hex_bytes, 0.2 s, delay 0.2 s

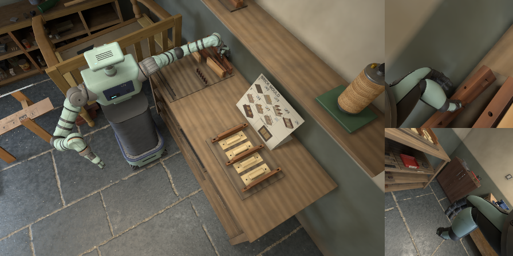R -532 1243 474, 0 100 -1, 74 0 -67, 32, tips 13 17 104, 18 62 105, 3 62 105. L 254 1264 1374, 0 100 -1, -92 0 -40, 36, tips 13 -15 105, 18 -64 106, 3 -64 105. Base. Camera 1388, 0 87 50, 100 0 0

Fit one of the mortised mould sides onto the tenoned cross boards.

8007F57FC80080080099B8008008008008008008008008007F68047FC8008008008D2800800800800800800800800800628878801
